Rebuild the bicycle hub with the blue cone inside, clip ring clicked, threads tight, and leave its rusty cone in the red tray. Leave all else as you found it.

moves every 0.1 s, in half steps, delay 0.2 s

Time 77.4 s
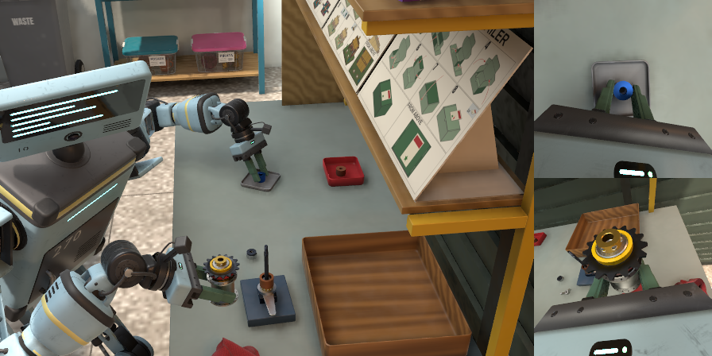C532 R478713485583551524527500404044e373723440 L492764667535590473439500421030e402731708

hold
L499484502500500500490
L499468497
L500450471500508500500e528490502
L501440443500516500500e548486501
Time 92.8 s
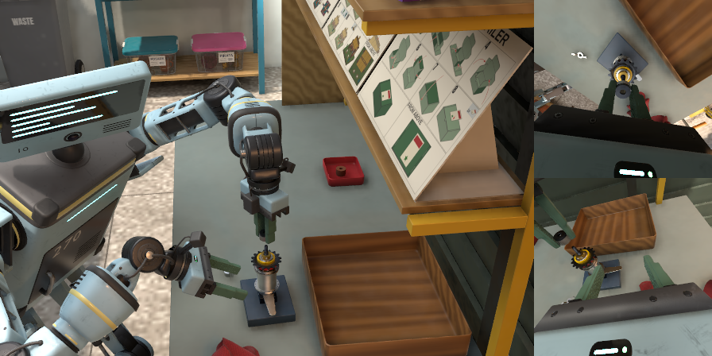C532 R484720495585550515517500402070e381725444 L495721532499600500561501421024e474671606

R508462424500506500500
R507474448500506500500 L500500500
R504482469
R502494486
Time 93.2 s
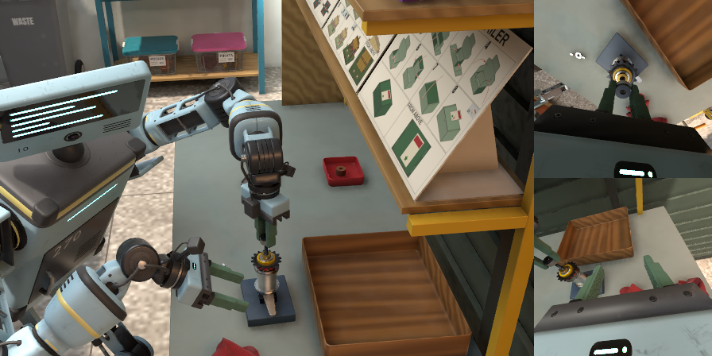C532 R485713481586550512513500401070e377719442 L495722532500600500561500421024e475671606

hold
R500500500
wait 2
L500502500
L498504499
L497506501
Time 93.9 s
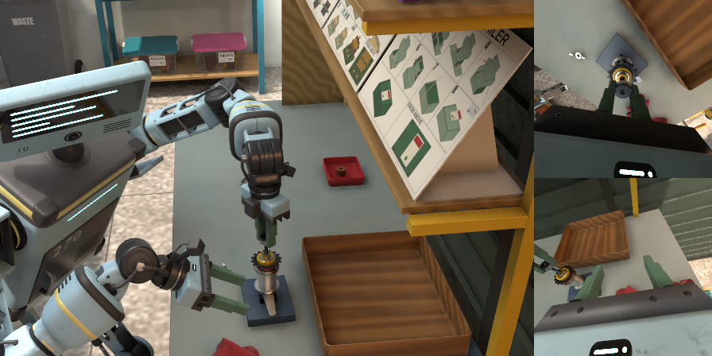C532 R486712479586550511513500401070e377719441 L495722532500600500561500421024e475671606

L499508502
L502510501
L500510500
L500510500
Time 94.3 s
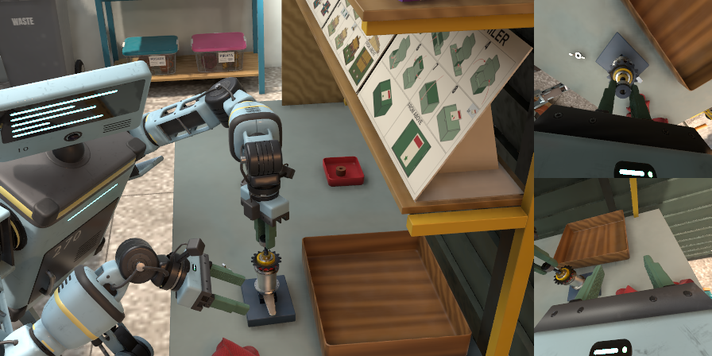C532 R486712479586550511513500401070e377719441 L495724532500600500561500421024e475672607

L500510500
L500510500
L500510500
L500510500
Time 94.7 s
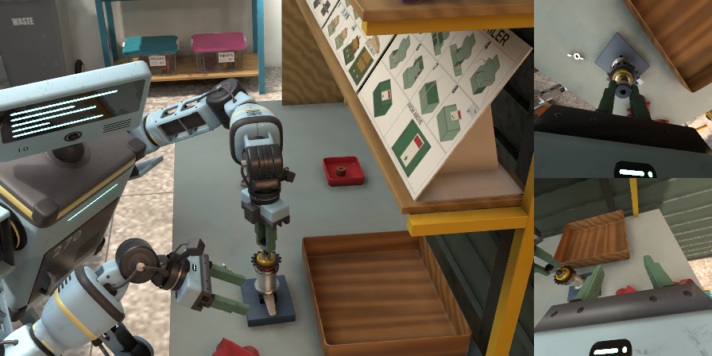C532 R486713479586550511513500401070e377719441 L495726532500600500561500421024e476673607

L500508500
L500508500
L500506500
L500504500
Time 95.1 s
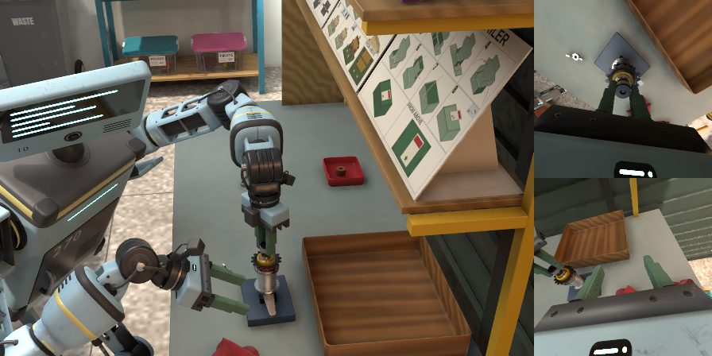C532 R486713479586550511513500401070e377719441 L495728532500600500561500421024e476673607

hold
hold
L501502498500546500500
L501502498500592500500e505512503
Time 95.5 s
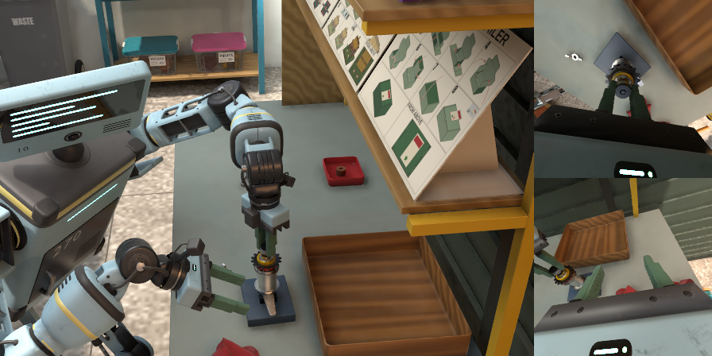C532 R486712479586550511513500401070e377719441 L495729532500600500561500421024e476674607

L501502498500610500500
L501502498500612500500
L501502498500610500500
L501502498501612498500
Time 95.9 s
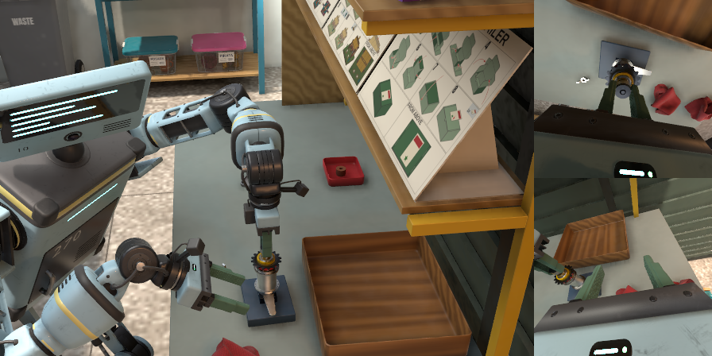C532 R485712480586550511513500401070e377719441 L495729532499600500492500400024e478677607

L501502498501612498500
L501502498500612500500e504510502
L501502498500612500500
L501502498501610498500
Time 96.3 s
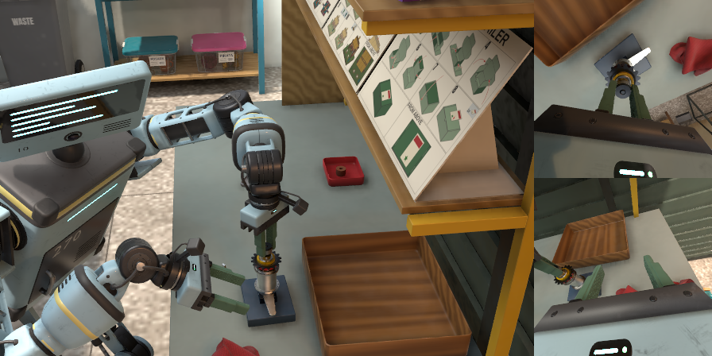C532 R485712480586550511513500401070e377719441 L495729532499600500416500446024e479680607

L501502498501610498500
L501502498501612498500
L501502498500612500500
L501502498501610498500
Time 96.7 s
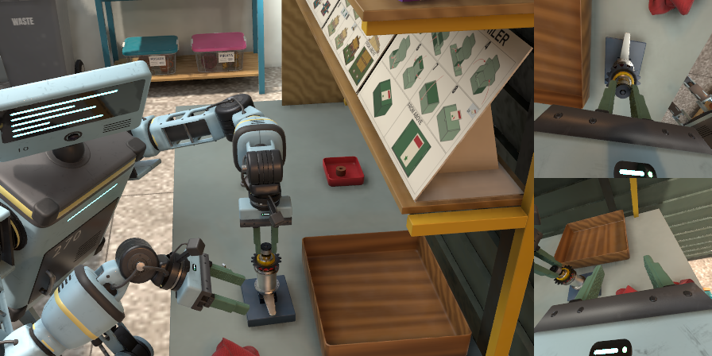C532 R486712480586550511513500401070e377719441 L495729532500600500401499515024e480683607

L501502498501610498500e501506503
L499504497500612500500
L499504497500612500500
L501504498501610498500
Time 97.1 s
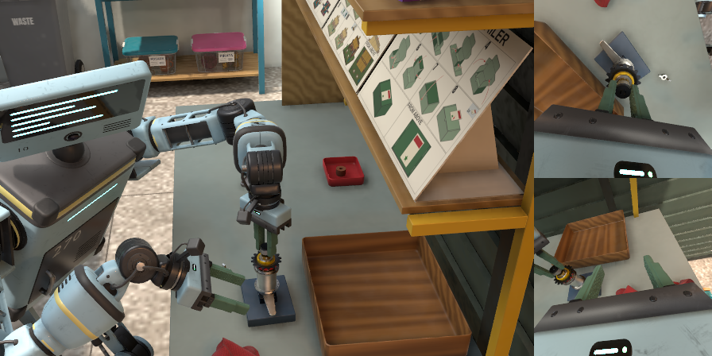C532 R485712480586550511513500401070e377719441 L495729532499600500444499583024e481685607

L501504498500610500500
L501504498500612500500
L499504497500612500500e501506503
L499504497500608500500
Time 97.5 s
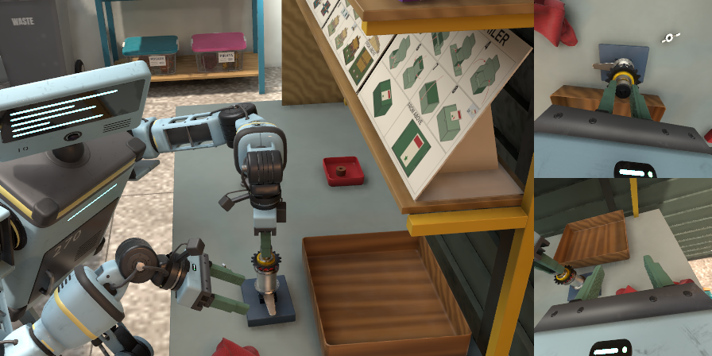C532 R485712480586550511513500401070e377719441 L495729532500600500522500597024e481688607

L499504497501592498500
L501504498501572498500
L501502498500550500500
L501504498500530500510
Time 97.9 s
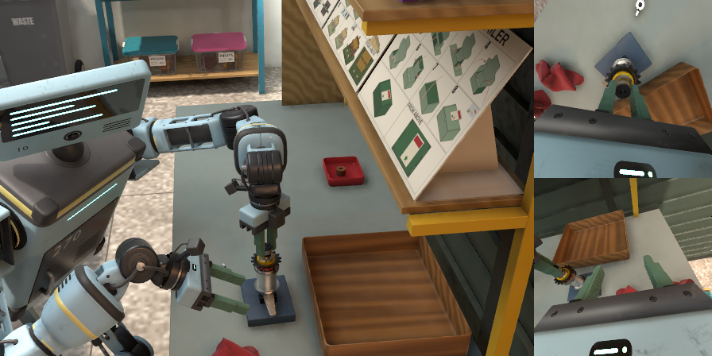C532 R485712480586550511513500401070e377719441 L495729532500600500579500562024e482689606

L501504498500514500509
hold
hold
L500498500500492500500
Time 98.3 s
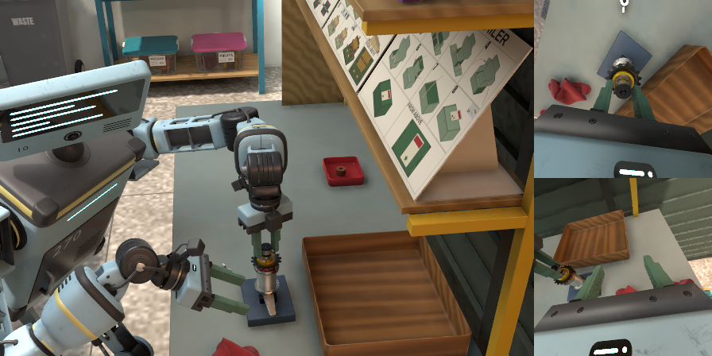C532 R486713479586550511513500401070e377719441 L495729532499600500587500550033e482689606

L500500500500452500500
L500500500500410500500
L500500500500390500500
L500498500498386499500e497484507
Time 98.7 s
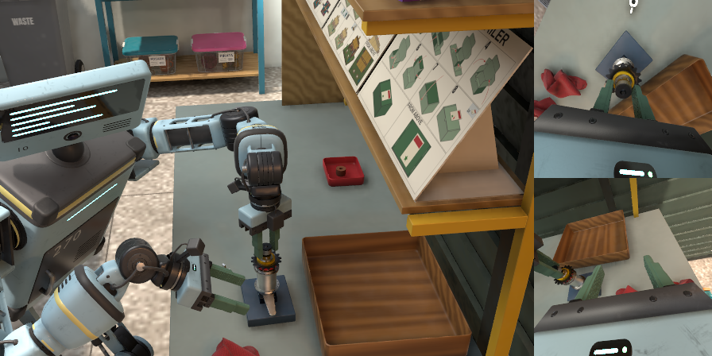C532 R486712479586550511513500401070e377719441 L495729532500600500565500576033e482689606

L498500499497384501500
L500500500499384502500
L500500500499384502500
L500500500500384500500
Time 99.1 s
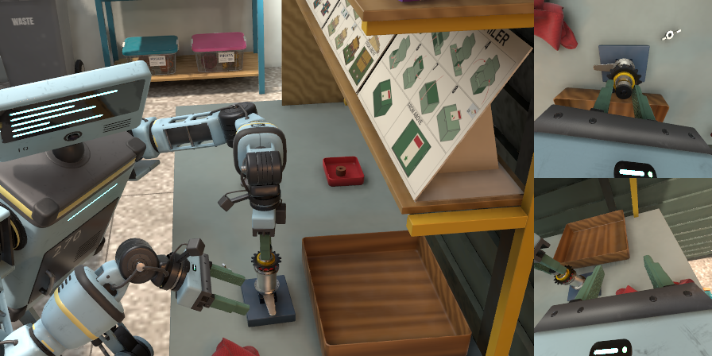C532 R486712479586550511513500401070e377719441 L495729532500600500475500597033e481687607

L500500500500384500500
L500500500500384500500e495484502
L500500500497384501500
L500498500497384501500
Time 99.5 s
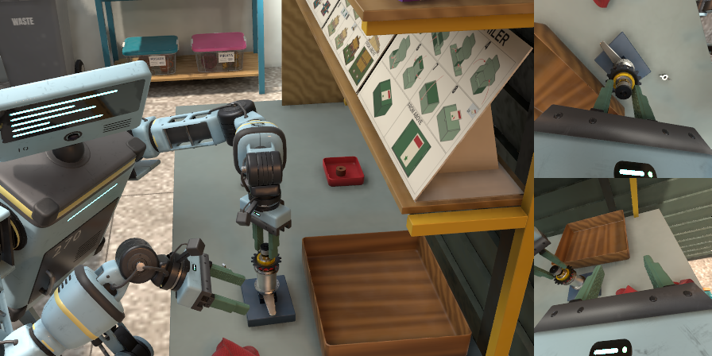C532 R486713479586550511513500401070e377719441 L495729532500600501415500553033e480684607

L500500500499384502500
L500500500500384500500
L500500500500384500500e494482499
L500500500499386502500
